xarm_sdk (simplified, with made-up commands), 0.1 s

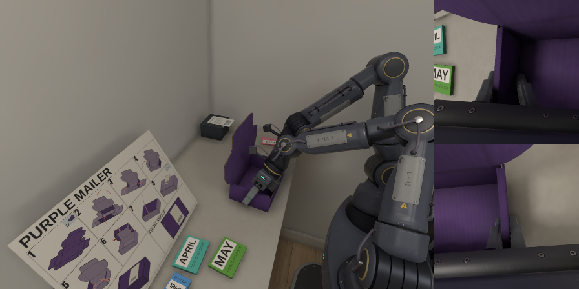R 449 -138 25, 38 1 -93, 3 -100 0, 9. L 446 76 29, 37 43 -82, 1 -89 -46, 32. Base. Camera 261 641 628, 40 -74 -54, -88 -48 0
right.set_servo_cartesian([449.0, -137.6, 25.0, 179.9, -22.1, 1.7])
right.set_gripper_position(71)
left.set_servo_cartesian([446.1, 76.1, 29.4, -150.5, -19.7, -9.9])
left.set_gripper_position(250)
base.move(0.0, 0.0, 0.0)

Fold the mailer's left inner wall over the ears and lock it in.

right.set_servo_cartesian([449.0, -137.7, 24.6, 179.7, -22.0, 1.9])
right.set_gripper_position(2)
left.set_servo_cartesian([447.0, 75.5, 28.8, -150.5, -19.6, -9.9])
left.set_gripper_position(171)
